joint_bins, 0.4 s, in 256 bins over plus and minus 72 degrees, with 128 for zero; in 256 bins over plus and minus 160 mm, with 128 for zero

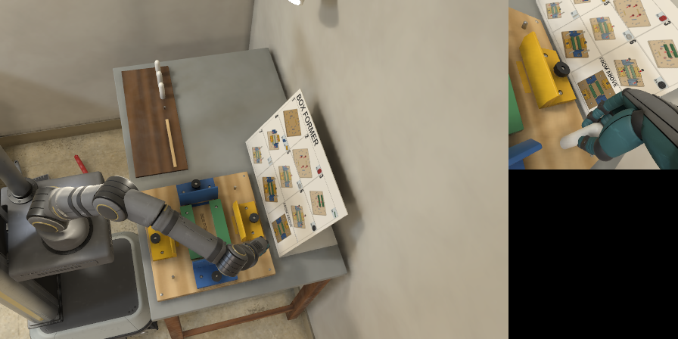R joints 21 44 -17 68 54 59 -85, 580 -207 75, 3 -1 -100, 88 47 2, 9, tips 12 28 104, 19 49 105, 3 49 104. Torso joints 432. Base. Camera 354 -593 1375, 20 44 -88, 97 -24 9

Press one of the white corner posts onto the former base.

128 126 128 127 127 130 130 0 128 128 128 128 128 128 128 128 128 128 128 128 128
